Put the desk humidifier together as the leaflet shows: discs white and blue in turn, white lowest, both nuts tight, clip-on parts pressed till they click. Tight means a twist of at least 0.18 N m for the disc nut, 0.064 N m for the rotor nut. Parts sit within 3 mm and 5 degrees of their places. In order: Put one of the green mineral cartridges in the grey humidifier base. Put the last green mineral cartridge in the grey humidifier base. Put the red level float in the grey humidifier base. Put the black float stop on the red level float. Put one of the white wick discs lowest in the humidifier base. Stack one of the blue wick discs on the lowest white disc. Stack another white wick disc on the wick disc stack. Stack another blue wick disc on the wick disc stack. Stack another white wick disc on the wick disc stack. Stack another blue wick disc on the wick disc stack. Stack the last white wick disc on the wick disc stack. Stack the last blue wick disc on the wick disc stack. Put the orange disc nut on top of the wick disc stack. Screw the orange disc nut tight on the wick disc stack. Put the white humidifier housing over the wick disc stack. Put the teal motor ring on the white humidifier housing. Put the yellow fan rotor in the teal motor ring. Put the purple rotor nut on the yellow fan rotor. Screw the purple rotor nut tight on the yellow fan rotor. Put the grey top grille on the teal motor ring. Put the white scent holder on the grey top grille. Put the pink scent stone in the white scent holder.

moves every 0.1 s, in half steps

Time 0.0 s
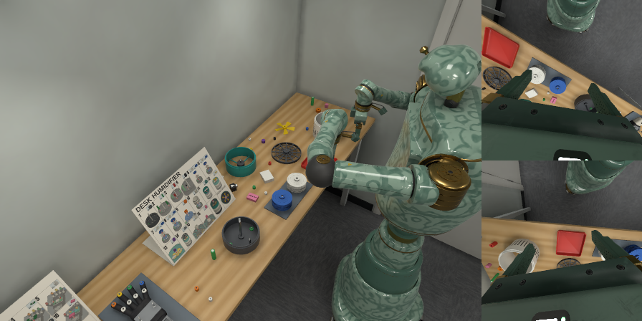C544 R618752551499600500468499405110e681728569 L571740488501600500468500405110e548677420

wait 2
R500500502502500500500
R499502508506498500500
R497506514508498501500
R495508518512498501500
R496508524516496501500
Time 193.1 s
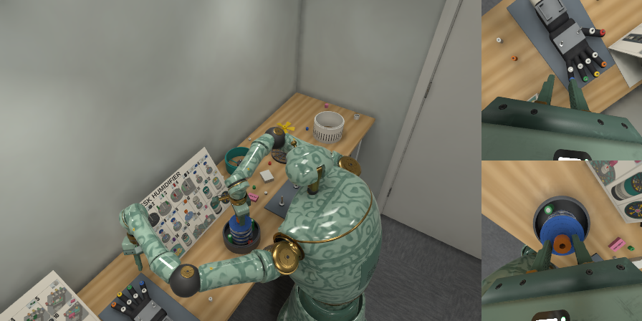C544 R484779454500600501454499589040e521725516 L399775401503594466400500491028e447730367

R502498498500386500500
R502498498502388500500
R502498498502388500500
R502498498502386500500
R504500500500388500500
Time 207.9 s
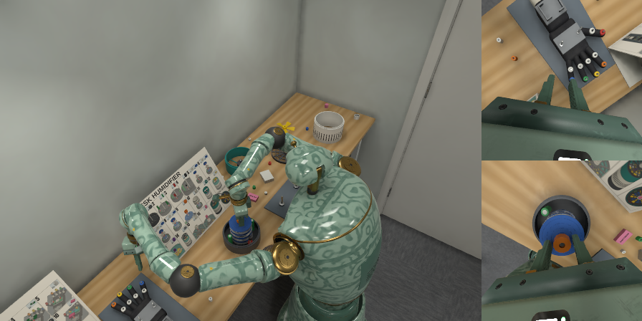C544 R484780454500600501468499595040e522725516 L399775401503594466400500491028e447730367

R502498498500388500500
R502498500500390500500
R500498500502390500500
R500498500502388500500
R502500500500388498500
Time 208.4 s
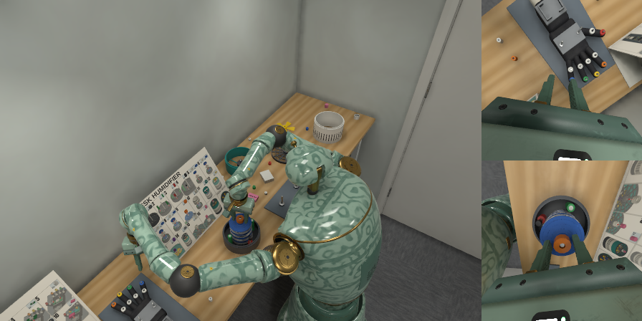C544 R484780454499600500402499520040e522722515 L399775401503594466400500491028e447730367

R502500500500390498500
R500498500502390500500
R500498500502388500500
R502498500500388500500
R502498500500388500500e500502504
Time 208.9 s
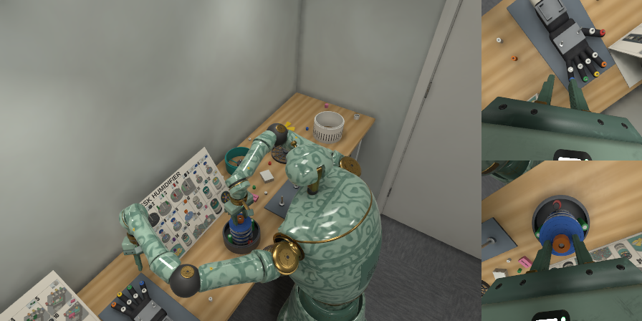C544 R484780454500600499425499433040e523720515 L399775401503594466400500491028e447730367

R502498500502388500500
R500500500502390500500
R500500500502418500500
R502498500500462500500
hold
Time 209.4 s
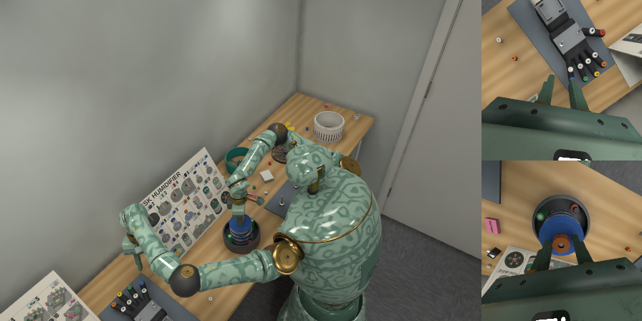C544 R484780454500600499495499400040e524720515 L399775401503594466400500491028e447730367

hold
R500500500500500500487
hold
hold
hold
